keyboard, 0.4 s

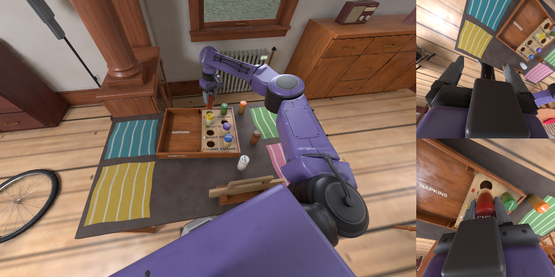R 9 488 599, 0 100 -1, 77 0 64, 39. L -340 99 304, 0 100 0, 91 0 42, 94. Base. Head -25 55. Camera 641, 0 82 57, 100 0 0

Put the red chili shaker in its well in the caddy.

R> f26 x5
